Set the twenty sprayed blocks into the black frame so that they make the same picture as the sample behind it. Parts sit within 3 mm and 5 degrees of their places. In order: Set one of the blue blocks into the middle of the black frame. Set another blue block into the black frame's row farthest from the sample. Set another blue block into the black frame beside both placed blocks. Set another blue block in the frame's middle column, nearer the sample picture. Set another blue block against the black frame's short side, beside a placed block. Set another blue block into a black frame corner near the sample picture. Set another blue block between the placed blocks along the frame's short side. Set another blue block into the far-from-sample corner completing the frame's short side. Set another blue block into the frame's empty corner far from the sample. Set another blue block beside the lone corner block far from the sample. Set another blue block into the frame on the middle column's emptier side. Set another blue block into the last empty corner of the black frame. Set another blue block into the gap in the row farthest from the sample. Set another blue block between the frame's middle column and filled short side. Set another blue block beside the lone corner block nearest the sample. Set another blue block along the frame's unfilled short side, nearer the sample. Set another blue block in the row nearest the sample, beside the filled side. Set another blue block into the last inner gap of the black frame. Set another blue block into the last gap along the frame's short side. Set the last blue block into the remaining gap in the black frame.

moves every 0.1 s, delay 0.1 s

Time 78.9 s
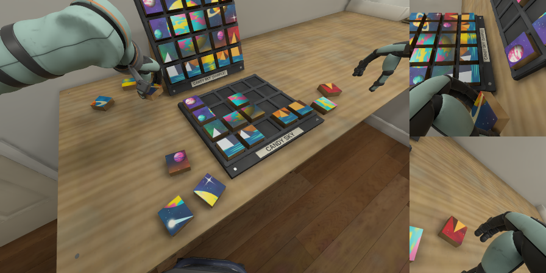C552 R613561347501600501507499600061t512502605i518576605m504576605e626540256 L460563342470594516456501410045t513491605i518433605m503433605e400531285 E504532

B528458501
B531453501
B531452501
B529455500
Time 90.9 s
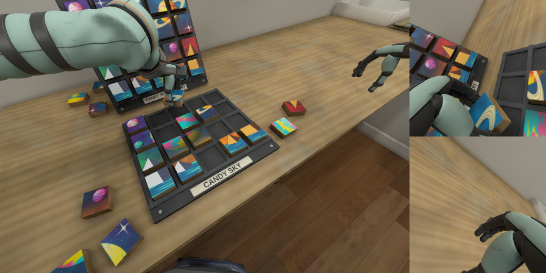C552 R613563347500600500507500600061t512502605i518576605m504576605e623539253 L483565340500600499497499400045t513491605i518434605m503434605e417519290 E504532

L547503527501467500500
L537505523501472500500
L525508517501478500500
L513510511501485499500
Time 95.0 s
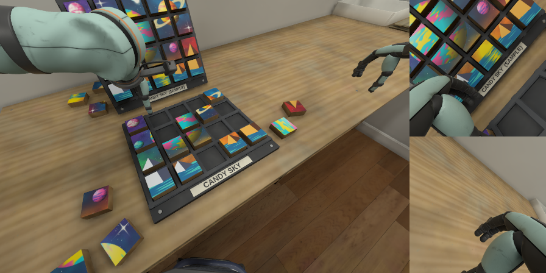C552 R613563347500600500507500600061t512502605i518576605m504576605e623540253 L452565329500600501543501410062t512498605i518424605m503423605e394512274 E504532

L436499481499503501500
L435499485499503501500
L435499490499503501500
L436499498499504500500
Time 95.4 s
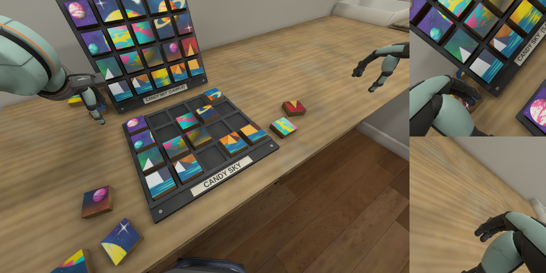C552 R613563347500600500507500600061t512502605i518576605m504576605e623540254 L424565322500600500539500408062t512498605i518424605m503423605e376520251 E504532

L436499507500505500500
L441499519500505501500
L448498532500505501500
L458500543500505501500
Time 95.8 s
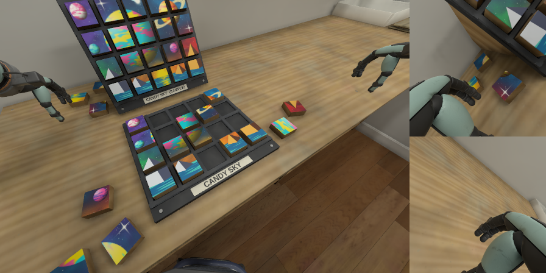C552 R613563348500600500507500600061t512502605i518576605m504576605e623540254 L398565331501600500531499405062t512498605i518424605m503423605e372523241 E504532

L470502550501505501500
L482505548501504501500
L491509540501503501500e516501538
L497512529e514501529
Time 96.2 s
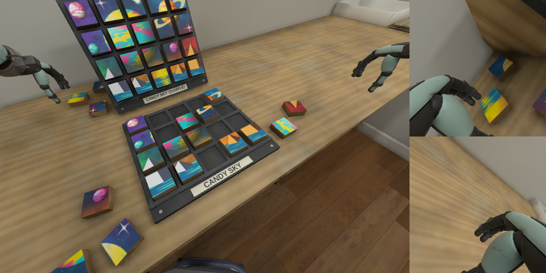C552 R613563347500600500507500600061t512502605i518576605m504576605e623539253 L388568351500600499526499403062t512498605i518423605m503423605e377523255 E504532

L500513517501501500500
L501512507
L501509502
L502505500
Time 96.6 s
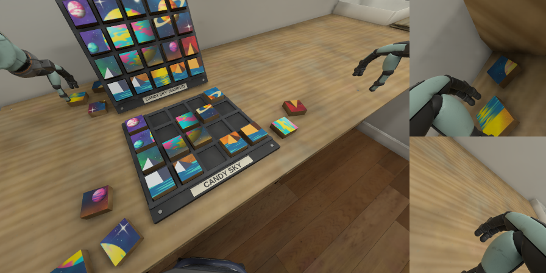C552 R613562347500600500507500600061t512502605i518576605m504576605e623539253 L387574356501600500525500403062t512498605i518423605m503423605e379524260 E504532

hold
hold
hold
hold
R499498498 L500504499500499501500t500495500i500504500m501505500
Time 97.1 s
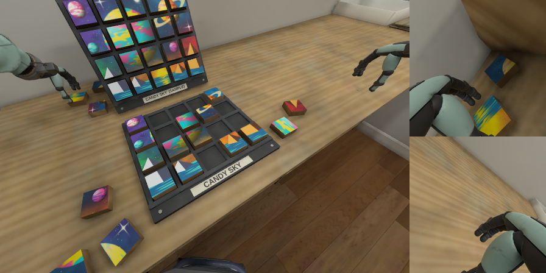C552 R613562347500600500507500600061t512502605i518576605m504576605e623539253 L388574356500600500525500403062t512498605i518423605m503423605e378524260 E504532

R497498497500499500500 L500510500500498501500
R494499496500498500500 L500510500t500495500i500504500m500505500
R490499495500497500500 L500506499t500496500i500504500m500505500
R486499492500496500500 L500503499t500496500i500505500m500505500
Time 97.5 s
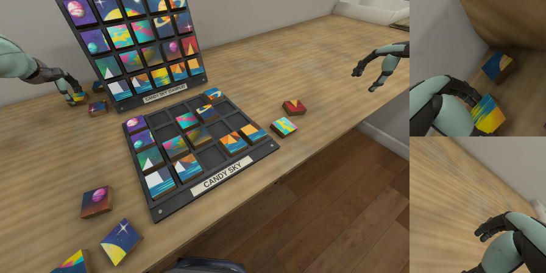C552 R611563346500600500505500600061t512502605i518576605m504576605e623539253 L388579356500600500526500404052t512493605i518428605m504429605e379525261 E504532

R483499490500495500500 Lt500496500i500505500m500505500
R481499490500495500500 Lt500501500i500505500m499500500
R480499490500494501500 Lt500498500i500501500m500501500
R480499490500494501500 Lt501491499i499504499m500503499
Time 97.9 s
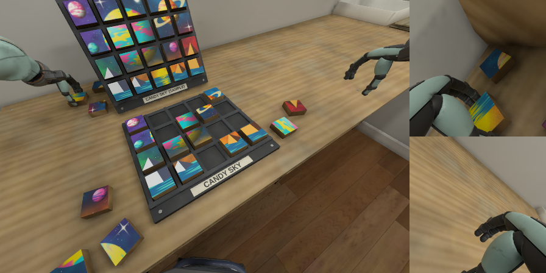C552 R603563343500600500497500600061t512502605i518576605m504576605e625539250 L388579356500600500526500404048t512493605i518432606m503431605e379525261 E504532

R480499489500494500500 L500499499t501483498i499508499m500505499
R480499489500494500500 Lt501482498i500510499m500506499
R480500489500494500500 L500498498t501482498i500511499m500507499
R480500490500494500500 L500494499i500512499
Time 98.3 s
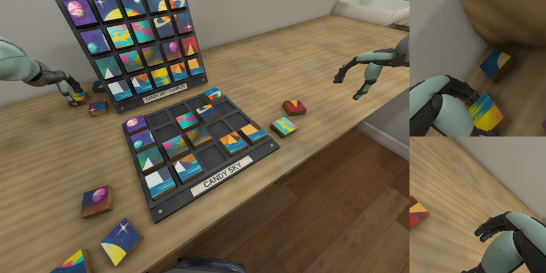C552 R595563339500600501489499599061t512502605i518576605m504576605e625539249 L388580356500600500526500404045t513490604i518432605m503432605e379525261 E504532

R480499490500494501500 L500489499
R480499490499494501500 L502482496501502500500
R480499489499494500500 L505476492501505500500
R479499489500494500500 L512474486500512500500
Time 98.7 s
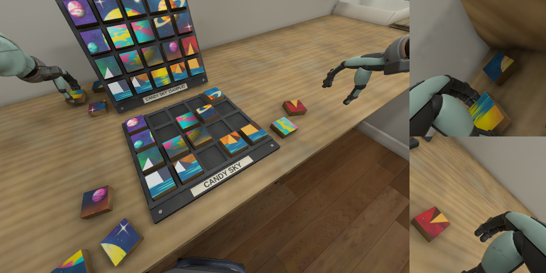C552 R585564334500600500479500598061t512502605i518576605m504576605e625539249 L388574355499600500524501403045t513490605i518433606m503433605e378524258 E504532

R480499489500494501500 L519476479499521500500
R480500489500494501500 L528482471500530500500
R480500490500494500500 L537488464500536499500
R480499490500494500500 L543493461499540499500
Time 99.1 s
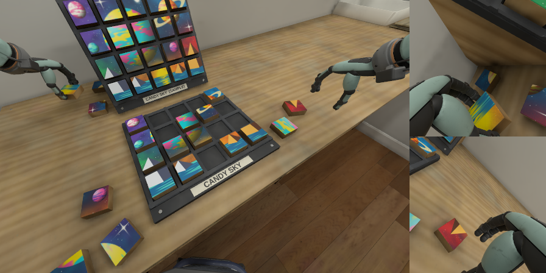C552 R576564330500600500470500595061t512502605i518576605m504576605e625539250 L398566345499600501488501401045t513490605i518433606m503433605e374523249 E504532

R480499490500494500500 L547497461499543500500
R480500490500494500500 L551499462499544499500
R480500490500494500500 L554499463499544499500
R480499489500494501500 L556499465499544499500
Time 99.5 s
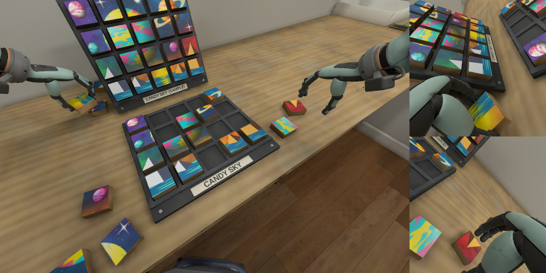C552 R567564326501600500461500592061t512502605i518576605m504576605e624539252 L419565329499600501431500428045t513490605i518433606m503433605e373523246 E504532

R480500489500495501500 L559499467499544499500e510496524
R481502490500495500500 L562499468499544499500e515495532
R483504491500494500500 L563498469499544499500t500482498e521496540
R486508492499495500500 L564499472499542499500
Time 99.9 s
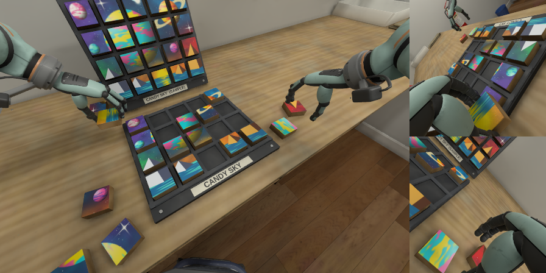C552 R558566322500600500454500589061t512502605i518576605m504576605e623541255 L445565315499600501401500486045t513490605i518433606m503433605e379521259 E504532

R489511494500497500500 L565499474499541499500
R493513496500498501500 L566499476499540500500
R497513497 L566499478500539500500e552512554
R499511498 L564501479500536499500e557524552
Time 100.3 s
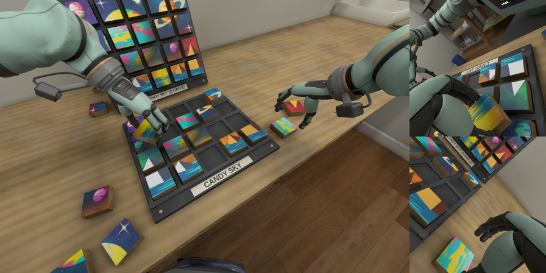C552 R553572320500600500450500586061t512502605i518576605m504576605e623544255 L474565304499600500412499547045t512490605i518433606m503433605e397523281 E504532

R499507499 L559503481499533499500e561534546
L548505485499527499500e557532534
L536509489500520499500e546524521
L522510493501512499500
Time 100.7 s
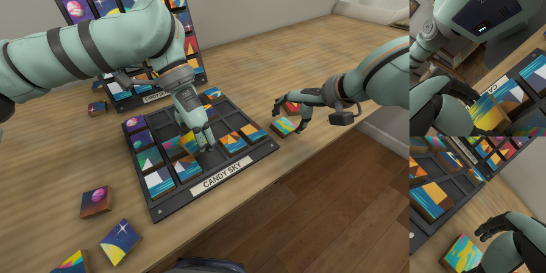C552 R553574319500600500450500586061t512502605i518576605m504576605e622544254 L497567297500600499442500581045t512490605i518433606m503433605e420534295 E504532

L511511496501506499500
L504509498
R499499499 L500505499500500500500
hold
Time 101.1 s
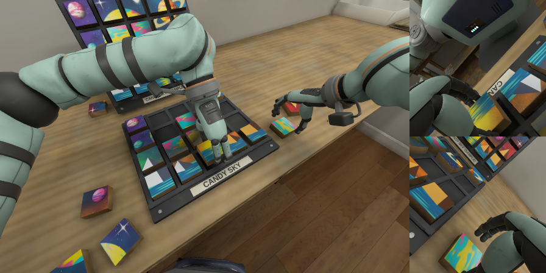C552 R553574320500600500450500586061t512502605i518576605m504576605e622545255 L502572296500600500449500586045t512490605i518433606m503433605e424538297 E504532

L499499499
L499499499
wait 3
L498499499
hold
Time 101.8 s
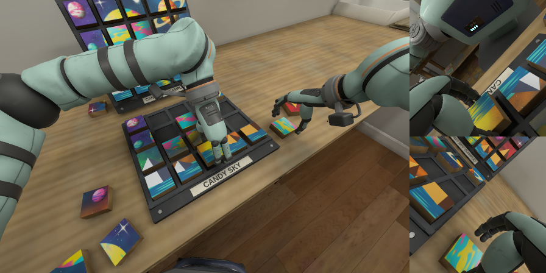C552 R553575320500600500450500586061t512502605i518576605m504576605e622545255 L502573296500600500449500586045t512490605i518433606m503433605e424538297 E504532

hold
hold
R500504499500501499500t500505500i500495500m500495500 L499501498
R500510500500502499500 L499505498500501500500
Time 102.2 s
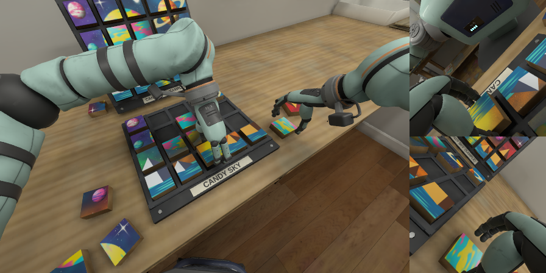C552 R553576320500600500450500587059t513503605i518575605m504575605e622545255 L502573296500600500449500586045t512490605i518433606m503433605e424538297 E504532

R499510500i500495500m500495500 L499506499
R499507499t500504500i500495500m500495500 L500506499t501486498i500508499m500505499
R500503499t500504500i500495500m500495500 L500504499t500495500i500503500m500502500
Rt500504500i500495500m500495500 L499502499t500501500i500499500m500499500
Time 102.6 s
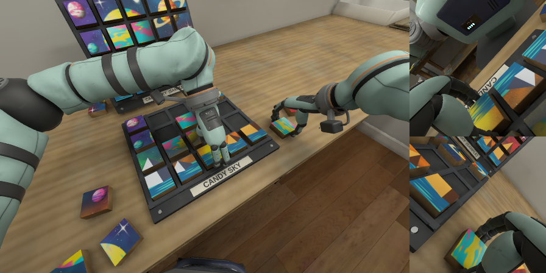C552 R553579320500600500451501587048t513508605i518569605m504569605e622547254 L502576296500600500450500587046t512491605i518433606m503432605e424540297 E504532

R499499499t500501500i500499500m500499500 Lt500501500i500499500m500499500
Rt500507500i500496500m500499500 Lt500501500i500498500m500498500
Rt501514499i500493499m500497499 L499498499t500502500i500498500m500498500
Rt501518498i500490499m500495499 L499497499m500498500
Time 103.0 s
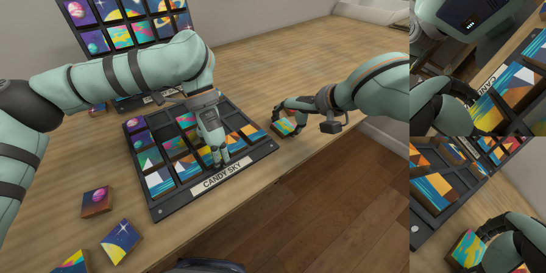C552 R553580320500600500451500587046t513509605i518568605m504568605e622547255 L502577296500600500450500587049t512493605i518430606m503430605e424540297 E504532

R499499499 L499494499
R499498499t501518498i499489499m500493499 L499490499
R499495499 L499485499
R499490499 L499482499t501499500i500499500
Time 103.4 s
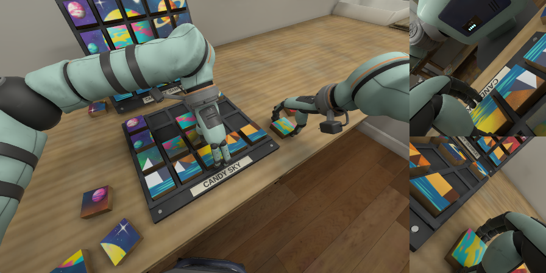C552 R553579320500600500451501587045t512510605i518567606m504568605e622546255 L502573296500600500450500587052t512494605i518430606m503429605e424538297 E504532

R498481499501499500500i500489498 L497482498500498500500
R495475498501498500500 L493483498500494500500t501502500i500496500m500496500e495501499
R489474498500495500500 L486487497499487500500t500505500i500494500m500494500
R483477498500491500500 L477491497499480501500
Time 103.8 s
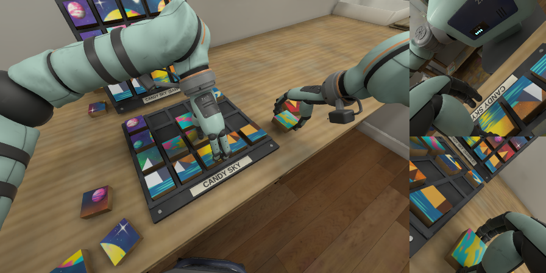C552 R551570320500600500448500585045t512510605i518567605m504567605e621543257 L499566295500600499441500581056t513495605i518426606m503426605e419537296 E504532

R476482498500487500500 L467495497498471502500
R472488498500484500500 L460498498498464502500
R468493497500483500500 L455498499497460501500
R467497497500482500500 L452498501497458501500
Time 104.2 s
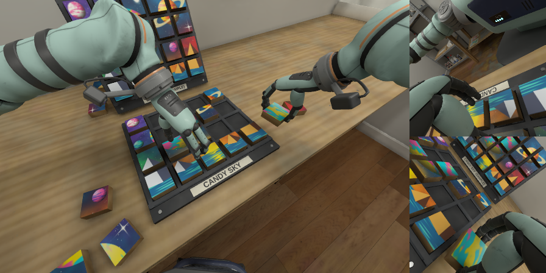C552 R539565319500600500430500571045t513510605i518567605m504567605e615543265 L482565295499600496408500540062t512498605i518423606m503424605e396534283 E504532

R467499497500481500500 L451499504496458501500
R467499497500481500500 L451499507496458501500
R467499498500482501500 L451499511496458500500
R468498498500482501500 L450498514496457499500
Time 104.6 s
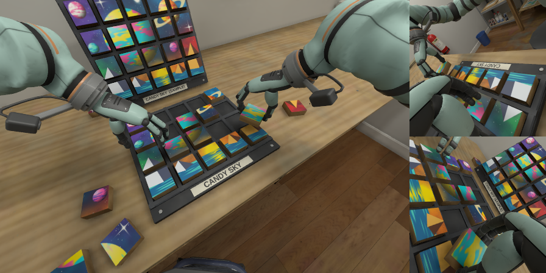C552 R525565318500600500412500548045t513510605i518567605m504567605e605546275 L461565298503599490403501476062t512498605i518423606m503424605e376528258 E504532

R468498497501482500500 L449498519496457499500
R468498497501482500500 L448498525496458498500
R468499497500482500500 L448499531497459497500
R468499498500481501500 L448499538497460497500
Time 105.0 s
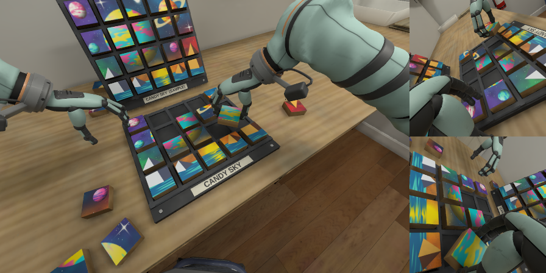C552 R510565318501600500402501522045t513510605i518567605m504567605e593548283 L438565309515598489438501422062t512498605i518423606m503424605e371523239 E504532

R468499498500481501500 L450499544498462497500
R468499497500482500500 L455499549499466497500
R469499497501482500500 L460499552499471497500
R469498497501482501500 L464499555500475496500
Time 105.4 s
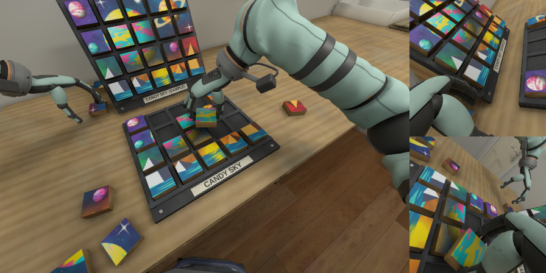C552 R496565317501600500400501492045t512510605i518567605m504567605e578548289 L418565331525597496485499401062t512498605i518423606m503424605e372525242 E504532

R468498497500482501500 L468499558501479497500e510514541
R468498497500482500500 L472500559501482497500
R470500497500482500500 L477501559501486497500
R473502497500483501500 L481504556501489498500
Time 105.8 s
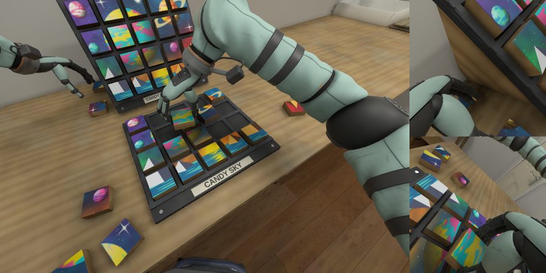C552 R481566316500600500406500465045t512510605i518567605m504567605e560547291 L404566357532595503513499401062t512498605i518423606m503424605e377531260 E504532

R478505497501487501500 L487507547502492499500
R483508497501490500500 L493510536502495499500
R490510497501494500500 L498512522
R495510498501497500500 L501513511501499501500
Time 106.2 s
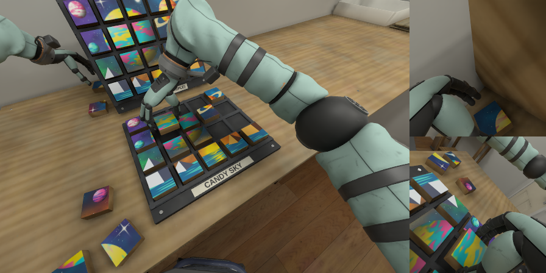C552 R473570315500600500413500450045t513510605i518567605m504567605e549547290 L399570373534594507522499402062t512498605i518423606m503424605e386537273 E504532

R499507498 L502510504
R501504498 L502507500
R501502499
L502499499
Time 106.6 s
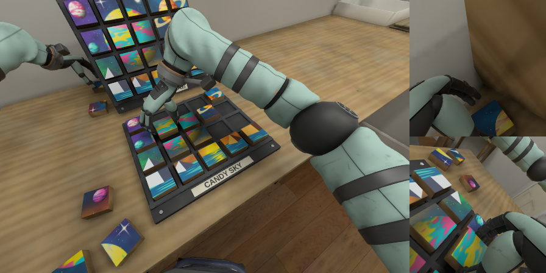C552 R472573315500600501414500449045t513510605i518567605m504567605e548549290 L399574375533594508523500403062t512498605i518423606m503424605e386539274 E504532

hold
hold
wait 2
R502498498 L503497498
R503498498 L504497498
